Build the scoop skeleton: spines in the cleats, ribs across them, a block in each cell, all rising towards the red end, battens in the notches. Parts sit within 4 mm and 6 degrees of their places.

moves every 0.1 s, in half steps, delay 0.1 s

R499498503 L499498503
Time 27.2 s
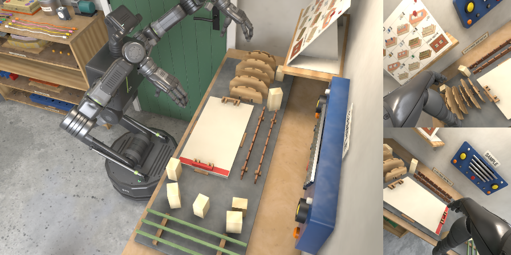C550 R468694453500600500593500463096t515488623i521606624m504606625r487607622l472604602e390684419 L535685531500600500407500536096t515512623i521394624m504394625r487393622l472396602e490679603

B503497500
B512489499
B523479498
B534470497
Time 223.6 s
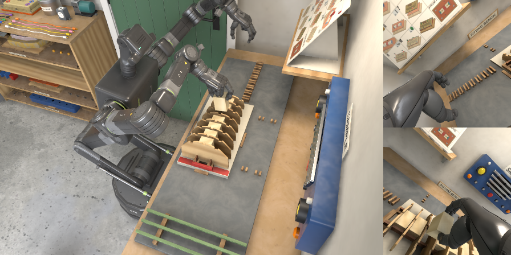C550 R515714473512599495592487464047t515515624i523577625m506578625r490543556l478542551e453678412 L546707560500600504408498538062t515492624i524415626m507415626r490460566l479461559e490705619

R497498499502504499500
R497504499502506499500
R497512499
R497514497
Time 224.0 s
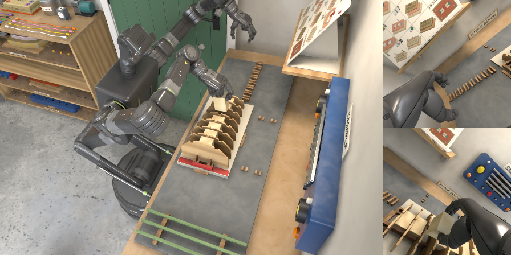C550 R515715473512599496591487461047t515515624i523577625m506578625r490543556l478542551e453678412 L546707560500600504408498538062t515492624i524415626m507415626r490460566l479461559e490705619

R494510491
R494506490
R494508491
R497518497
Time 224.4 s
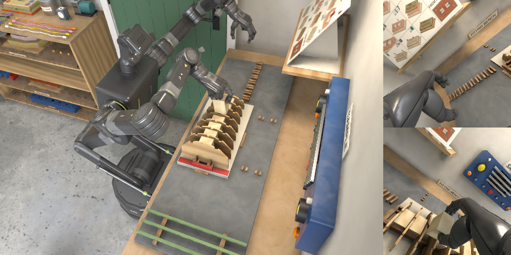C550 R515718472512599496591487461047t515515624i523577625m506578625r490543556l478542551e453679411 L546707560500600504408498538062t515492624i524415626m507415626r490460566l479461559e490705619

R499532503
R500542504
R499546503
R498538501
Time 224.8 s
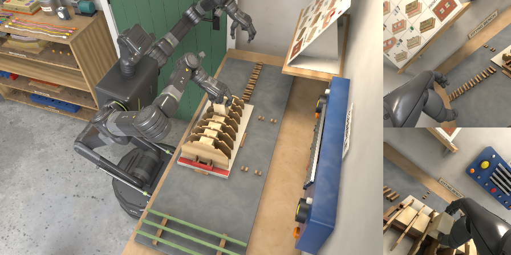C550 R515724473512599496591487461047t515515624i523577625m506578625r490543556l478542551e455682411 L546707560500600504408498538062t515492624i524415626m507415626r490460566l479461559e490705619

R497528499
R494516500
R490508502
R488506503
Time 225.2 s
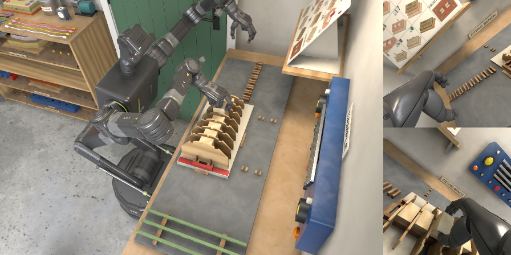C550 R515730473512599496591487461047t515515624i523577625m506578625r490543556l478542551e457685410 L546707560500600504408498538062t515492624i524415626m507415626r490460566l479461559e490705619

R492508501
R499514498501500504500
R509524494504500511500e507510501
R512530493507500517500e507516497
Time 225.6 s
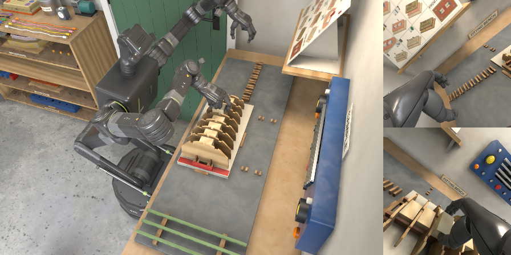C550 R514732473511599496591489461047t515515624i523577625m506578625r490543556l478542551e457686410 L546707560500600504408498538062t515492624i524415626m507415626r490460566l479461559e490705619

R510534494506500515500
R506532493504500511500
R503522497
R499512498
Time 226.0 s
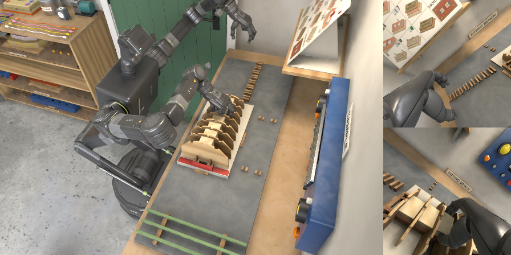C550 R516739472501600500592499461047t515515624i523577625m506578625r490543556l478542551e459689409 L547707560500600504408498538062t515492624i524415626m507415626r490460566l479461559e490705619

R497506499500500500500
R497500499
hold
hold
Rt500506500i500497500m500497500
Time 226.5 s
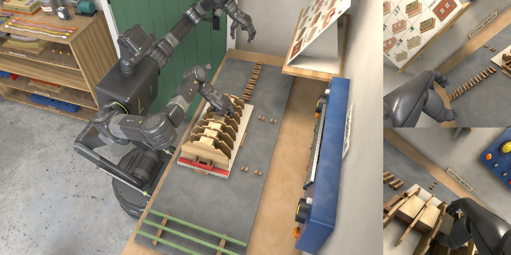C550 R516740472501600500592499461047t515515624i523577625m506578625r490543556l478542551e459691409 L546707560500600504408498538062t515492624i524415626m507415626r490460566l479461559e490705619

R497498499t500501500i500501500m500500501
R497496499t500499500m500501500
Rt500499500i500502500m500502500
R497494499t500498500i500502500m500502499
R497490499t500497500i500503500m500503500
R497470499t500495500i500505500m500505500r500499504l500499503
R495450493500502500500t500504500i500497500m500497500r500497510l501498509
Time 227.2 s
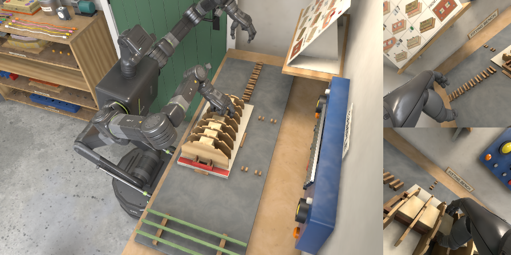C550 R516739472501600500592499461055t515511624i523581625m507582626r490543556l478541551e459690409 L546707560500600504408498538062t515492624i524415626m507415626r490460566l479461559e490705619

R489432472502508499500t500511500i500490500m500489500
R482426445501518497500t500513500i500488500m500487500
R473442416501526497500t500511500i500488500m500488500e451476459
R467460397501532497500t500509500i500495500m500494500e445486449
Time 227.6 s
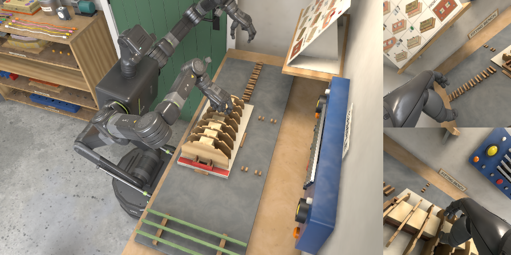C550 R514727465502600500589498454035t515521624i524572625m507571626r490540566l479539559e455686407 L546707560500600504408498538062t515492624i524415626m507415626r490460566l479461559e490705619

R465476387503536497500t500503500i500495500m500496500e440496442
R465478387502536495500t500503500e438502443
R465478387500536496500t500503499i500497499m500497499e441506448
R465478385501536497500t500501500i500499500m500499500e436502454
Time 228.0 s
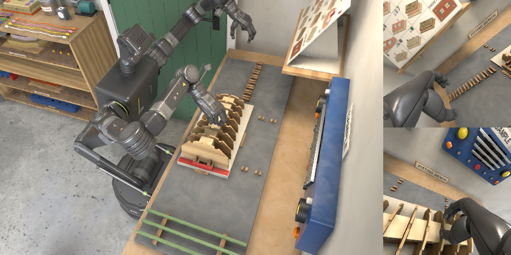C550 R508722444505600501575497434023t515527624i524566625m507566626r490540566l479539559e443684396 L546707560500600504408498538062t515492624i524415626m507415626r490460566l479461559e490705619

R465480387501536497500e429490462
R466484389501536497500m500501500e428492464
R466492389500536496500e434506464
R465502387500538496500
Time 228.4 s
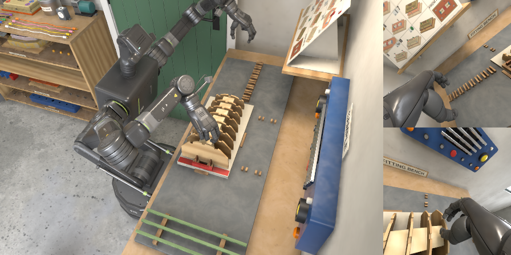C550 R501718422507600501557497418022t515528624i524565625m507565625r490540566l479539559e429684388 L546707560500600504408498538062t515492624i524415626m507415626r490460566l479461559e490705619

R465516387500538496500t500501500
R466530389501536497500
R468538392501534497500
R466538393501534497500e450536473
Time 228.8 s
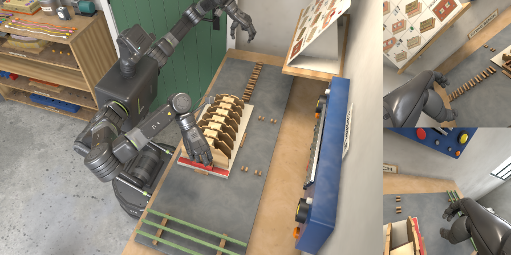C550 R495722400510599500535497406022t515528624i524565626m507566625r490540566l479539559e418690381 L546707560500600504408498538062t515492624i524415626m507415626r490460566l479461559e490705619

R466538393500534496500e450534477
R466536393500536496500e456532481
R468538392500536496500e461534483
R468536394500534496500
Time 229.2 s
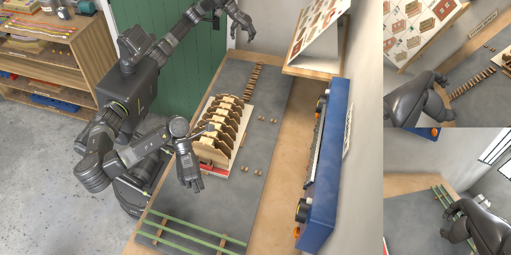C550 R488730379512599498512497401022t515529624i524565626m507566625r490540566l479539559e408697376 L546707560500600504408498538062t515492624i524415626m507415626r490460566l479461559e490705619

R468538394500534496500
R466538395501534497500
R468536392501534497500
R468536392500534496500e481520495
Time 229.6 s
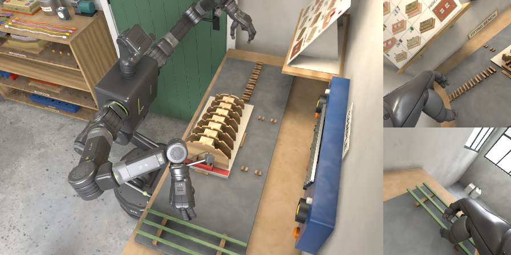C550 R482738358514599497488498401022t515529624i524565626m507566625r490540566l479539559e402704373 L546707560500600504408498538062t515492624i524415626m507415626r490460566l479461559e490705619

R468536399500534496500e486512497
R471532406500532496500
R478532429501524497500
R484528455499516498500
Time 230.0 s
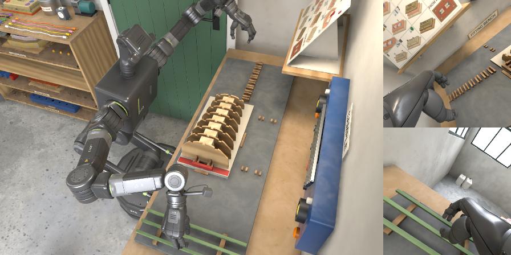C550 R476745338516599494467500406022t515529624i524565626m507566625r490540566l479539559e399707372 L546706560500600504408498538062t515492624i524415626m507415626r490460566l479461559e490705619

R492518480
hold
hold
hold
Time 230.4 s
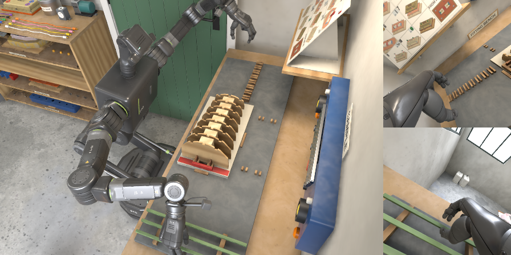C550 R475749333516599493462500407022t515529624i524565626m507566625r490540566l479539559e399709372 L546707560500600504408498538062t515492624i524415626m507415626r490460566l479461559e490705619

hold
R499510503
R499524503t500503500i500497500m500497500
R498532501t500502500i500499500m500499500
R498528501t501507498i500496499m500497499r500500499l500500499
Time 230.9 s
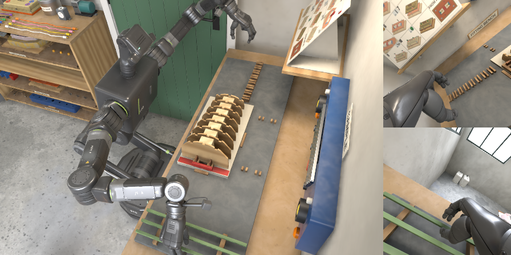C550 R475751334516599493462500407020t515529624i524564626m507565625r490540566l479539559e399710372 L546707560500600504408498538062t515492624i524415626m507415626r490460566l479461559e490705619

R498516501t500501500i500499500m500499500r500500501l500499500
Rt500504499i500497499m500497499r500500499
R498498501t500508498i499496499m500496499r500500497l500500498
Rt500502500i500496500m500496500r500501500l500501500
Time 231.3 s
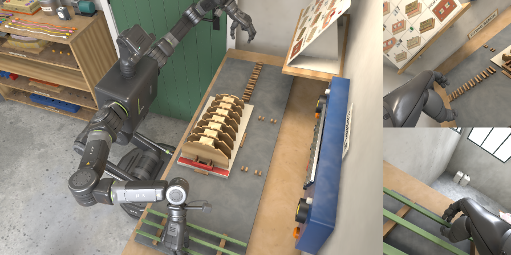C550 R475755334516599493462500407014t515533624i524562625m507562625r490540566l479539559e398711372 L546707560500600504408498538062t515492624i524415626m507415626r490460566l479461559e490705619

Rt500500501m500497501r500500502l500500501
Rt500497501i500502501m500501501r500500502
Rt501505498i500500499m500499499r500500499l500500499
Rt501512496i499495498m499495497r500500497l501500497
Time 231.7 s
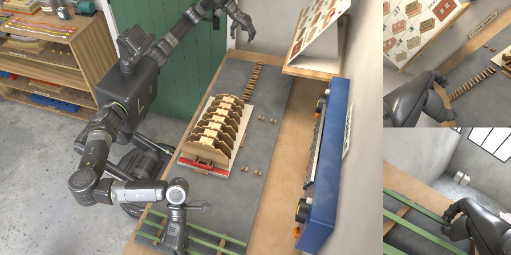C550 R475755334516599493462500407009t515535624i524559625m507559625r490540566l478539560e398711372 L546707560500600504408498538062t515492624i524415626m507415626r490460566l479461559e490705619

Rt501513496i499493498m499493497r500500497
Ri499493498r500500497l501501497
Rr500500497
R499494503r500500497l500500498
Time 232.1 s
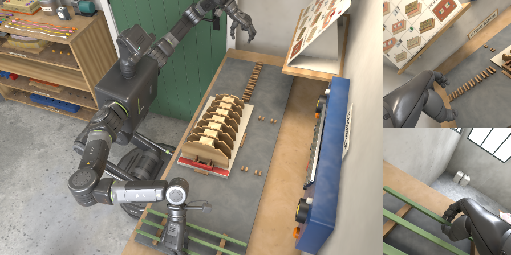C550 R475755334516599493462500407005t515538623i523558625m506558624r490540563l479539556e398711372 L546707560500600504408498538062t515492624i524415626m507415626r490460566l479461559e490705619

R500476506500498500500r500500497l500500498
R506454515500494500500
R515442543500484500500m500495498r500501497l500501498
R528442575499474503500e509476505
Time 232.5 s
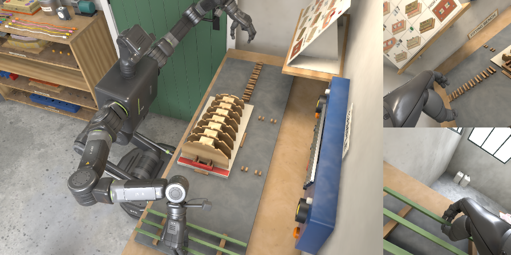C550 R475751335516599494464500407005t515538623i523558625m506558624r490540559l479540554e398710372 L546707560500600504408498538062t515492624i524415626m507415626r490460566l479461559e490705619

R534448596498466505500e511470506
R536454602498462505500r499501499l500501499
R537458604500462504500
R538458605500462504500
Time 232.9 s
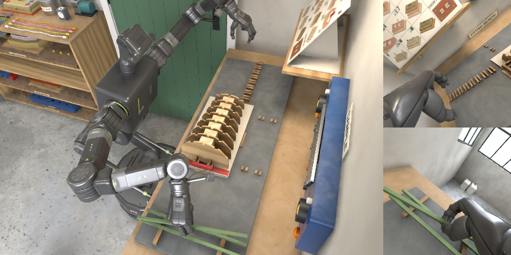C550 R482741351515599495484498401005t515538623i523558625m506558625r490541557l478541552e400705373 L546707560500600504408498538062t515492624i524415626m507415626r490460566l479461559e490705619

R538458605500462504500r500501499l500501499
R537458604499462503500e538470513
R539458603499462503500e536464516
R539456603499462503500e540462519
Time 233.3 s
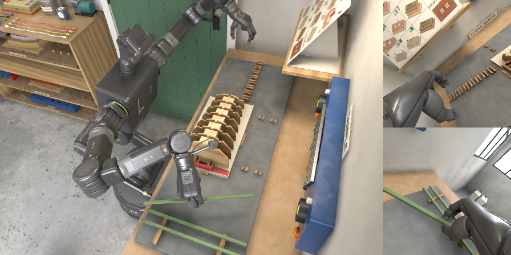C550 R490734372512599498509497400005t515538623i523558625m506558625r490542556l478542551e407701374 L546707560500600504408498538062t515492624i524415626m507415626r490460566l479461559e490705619

R537458604500462504500e545464521
R536458602500462504500e548466524
R537458604500462504500e550464527
R537460604499462503500e551466531
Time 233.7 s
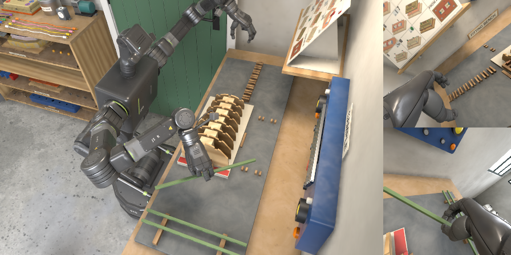C550 R498725392510599500535496406005t515538623i523558625m506558625r490542556l478542551e415693379 L546706560500600504408498538062t515492624i524415626m507415626r490460566l479461559e489705619

R538464605499462503500e553466535
R538472605499462503500e554470537
R539486607500460504500e556476538
R539500609500460504500
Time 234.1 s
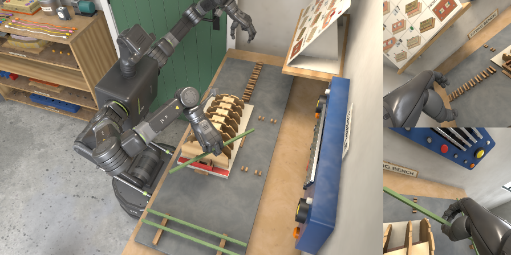C550 R506719413507600501558496418005t515538623i523558625m506558625r490542556l478542551e426686385 L546707560500600504408498538062t515492624i524415626m507415626r490460566l479461559e490705619

R539512609500460504500
R539514607499460503500
R539516607499460503500e559496545
R538516605499460503500e556494549
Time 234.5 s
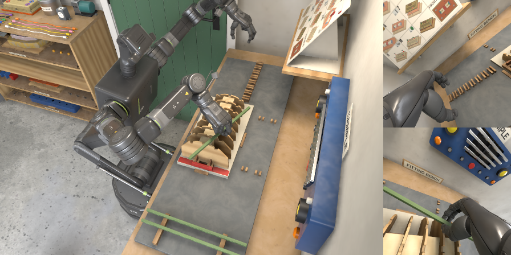C550 R514720434503600501578498437005t515538623i523558625m506558625r490542556l478542551e438684393 L547707560500600504408498538062t515492624i524415626m507415626r490460566l479461559e489705619

R536524600499464503500
R531532589499468503500
R518540555501478502500
R506540521
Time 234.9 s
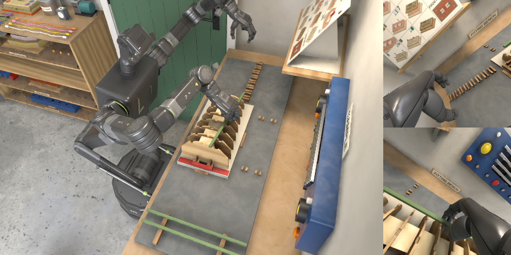C550 R522725454501600500591500458005t515538623i523558625m506558625r490542556l478542551e450685402 L546707560500600504408498538062t515492624i524415626m507415626r490460566l479461559e490705619

R498528501
hold
hold
hold
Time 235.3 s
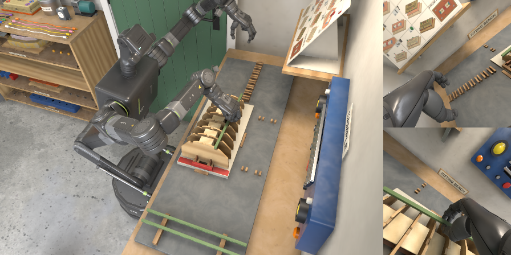C550 R523731457500600501593500462005t515538623i523558625m506558625r490542556l478542551e452688402 L546707560500600504408498538062t515492624i524415626m507415626r490460566l479461559e490705619

hold
hold
hold
R496498495
hold
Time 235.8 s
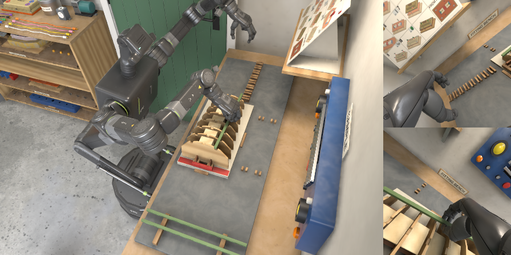C550 R523731457500600501593500462005t515538623i523558625m506558625r490542556l478542551e452688402 L546707560500600504408498538062t515492624i524415626m507415626r490460566l479461559e490705619

hold
hold
R497498499499500498500
R496498500499498496500
R494500500497498493500
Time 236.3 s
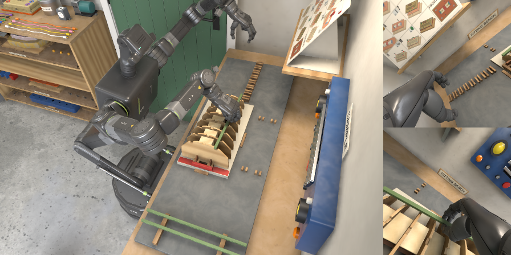C550 R523731457500600501593500462005t515538623i523558625m506558625r490542556l478542551e452688402 L546707560500600504408498538062t515492624i524415626m507415626r490460566l479461559e490705619

R495502498
R497506497
R497508497
R497510497
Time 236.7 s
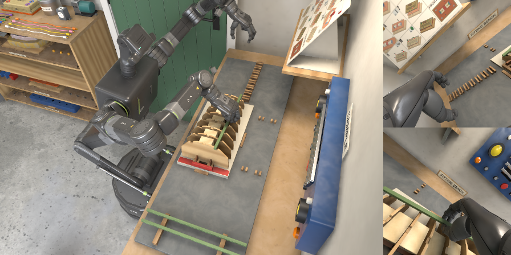C550 R523732457504600499593496463005t515538623i523558625m506558625r490542556l478542551e451688401 L546707560500600504408498538062t515492624i524415626m507415626r490460566l479461559e490705619

R497510497
R497510497
R497510497
R497508497
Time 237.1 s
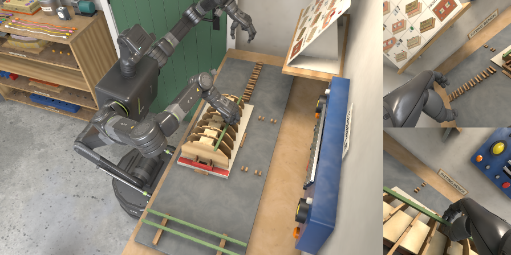C550 R523735456504600499593496463005t515538623i523558625m506558625r490542556l478542551e451689401 L546707560500600504408498538062t515492624i524415626m507415626r490460566l479461559e490705619

hold
R497500499
hold
hold
hold
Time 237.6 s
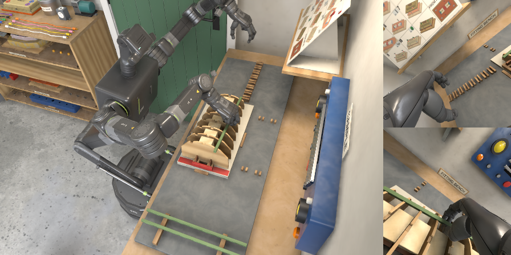C550 R523736456504600499593496463005t515538623i523558625m506558625r490542556l478542551e451690400 L546707560500600504408498538062t515492624i524415626m507415626r490460566l479461559e490705619

R497498499t500508498i499495499m500496499r500501500
R497496499t500503499i500498499m500499499r500501500
Rt500499500i500501500m500501500r500499500
R497496499i500502500m500501500r500499500
R497494499t500499500i500502500m500502500
R497490499t500499500
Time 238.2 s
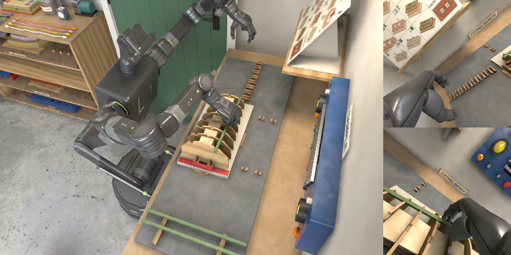C550 R523736456504600499593496463009t515536624i524560625m506559625r490542556l478542551e451690400 L546707560500600504408498538062t515492624i524415626m507415626r490460566l479461559e490705619

R497470499i500501500e493482505
R496446495t500497500i500502500m500502500r500500502l500499501
R488424475501508497500t500495500i500504500m500504500r500499504l500499503
R478422451501520497500t500494500r500497504l501498505
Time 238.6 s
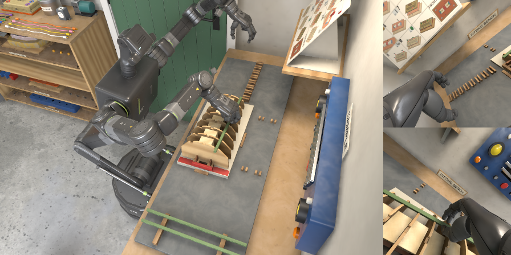C550 R523731456504600499593496463012t515535624i524561625m506561625r490542556l478542551e450687401 L547707560500600504408498538062t515492624i524415626m507415626r490460566l479461559e490705619

R469444422503532497500t500496501r500499506l501497504
R461470403503538497500m500501501l501499504e448492461
R457488392503542497500r500501503l500499504e442498457
R457492392503542497500t500499500r500500502l500500502e442502458
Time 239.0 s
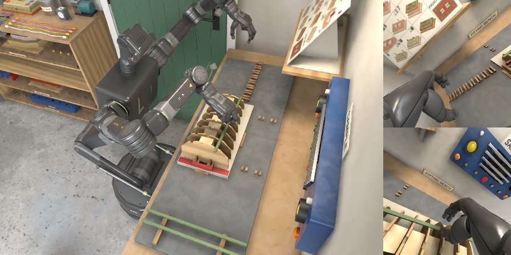C550 R518720443506600500584495447021t515529624i524565625m506565625r490540563l479539556e442684396 L546707560500600504408498538062t515492624i524415626m507415626r490460566l479461559e490705619

R457494392503542497500r500500502l500500502e446508461
R459494392503544497500e446510463
R457504392503544497500
R457514392500542496500
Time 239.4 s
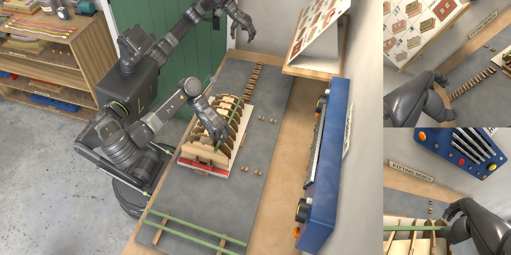C550 R509719419509600501563495422022t515528624i524565625m506565626r490540566l478539560e428686386 L546707560500600504408498538062t515492624i524415626m507415626r490460566l479461559e490705619

R457526392500542496500
R459534393503542497500e452532467
R458540394503542497500e455530473
R458540394503542497500e453532474
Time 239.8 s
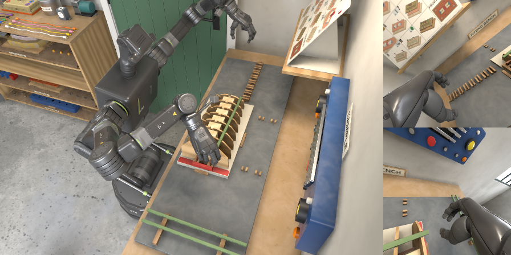C550 R501723401511599499541495409022t515528624i524565625m506565626r490540566l478539560e420690381 L546707560500600504408498538062t515492624i524415626m507415626r490460566l479461559e490705619

R458540396501542497500e456532477
R460540395501542497500
R458542394501544497500
R458542394502544495500
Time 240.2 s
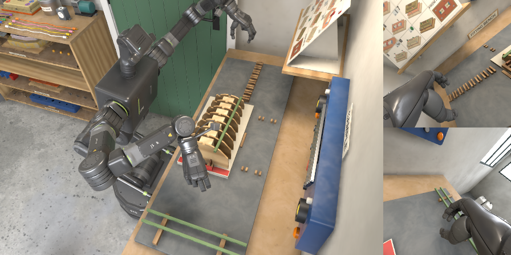C550 R493731380513599498514496401022t515528624i524565625m506565626r490540566l478539560e411697376 L546707560500600504408498538062t515492624i524415626m507415626r490460566l479461559e490705619

R457542392502544495500
R458542394502542495500e470524490
R458540396503542497500
R461536403501540497500
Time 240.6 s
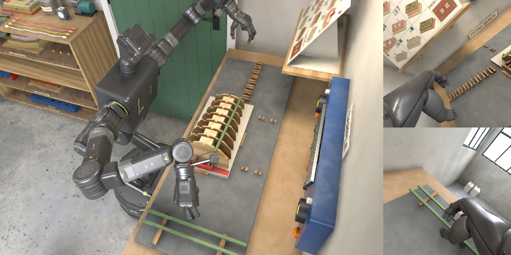C550 R485740359515599496484498401022t515528624i524565625m506565626r490540566l478539560e404704373 L546707560500600504408498538062t515492624i524415626m507415626r490460566l479461559e490705619

R471536428501530497500
R481532454499518498500
R491518478499508498500
hold
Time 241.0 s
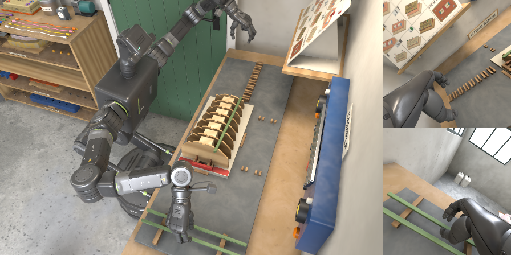C550 R479748344516599494464500407022t515528624i524565625m506565626r490540566l478539560e402707372 L546707560500600504408498538062t515492624i524415626m507415626r490460566l479461559e490705619

hold
hold
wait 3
R500498504
hold
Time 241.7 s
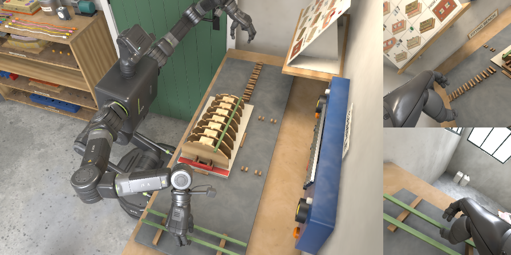C550 R479749343516599493463500407022t515528624i524565625m506565626r490540566l478539560e402708372 L546707560500600504408498538062t515492624i524415626m507415626r490460566l479461559e490705619

hold
hold
R498510501
R498524501t500503500i500499501m500497500
R498532501t500505500i500496501m500496500
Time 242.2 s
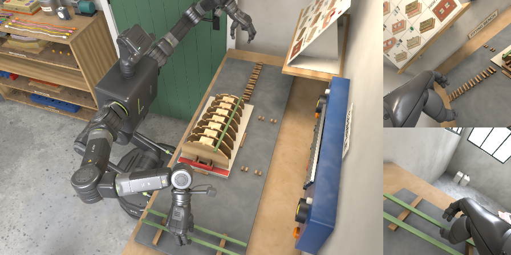C550 R479749343516598493463500407022t515528624i524565625m506565626r490540566l478539560e402708372 L546707560500600504408498538062t515492624i524415626m507415626r490460566l479461559e490705619

R498528501t500501500i500501500m500499500
R498516501t500506499i500497499m500497499l501500499
Rt500501500m500499500l501500500
Rt500503499i500496499m500498499
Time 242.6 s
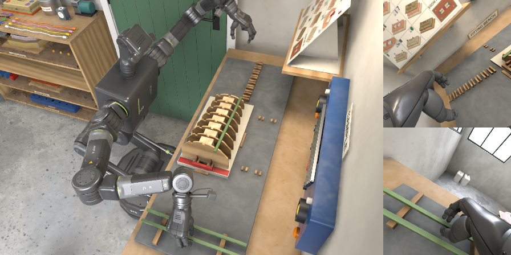C550 R479755343516599493463500407016t515532624i524563625m506562625r490540566l479539560e402710372 L546707560500600504408498538062t515492624i524415626m507415626r490460566l479461559e490705619

R498498501t500500501i500499500m500498500
Rt500503500i500497500m500495500
Ri500497501
Rt500505500i500496500m500495500
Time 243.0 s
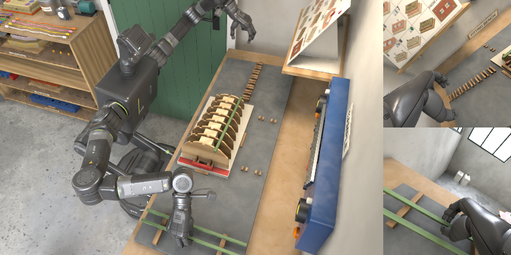C550 R479755343516598493463500407010t515534624i524560625m506559625r490540566l479539560e402710372 L546707560500600504408498538062t515492624i524415626m507415626r490460566l479461559e490705619

Rt500499500i500495500m500500499
Rt500501500i500499500m500499500
Rt501507498i499498499m500496498l500500499
Rt501514496i499496498m499494498r500500497l500500497
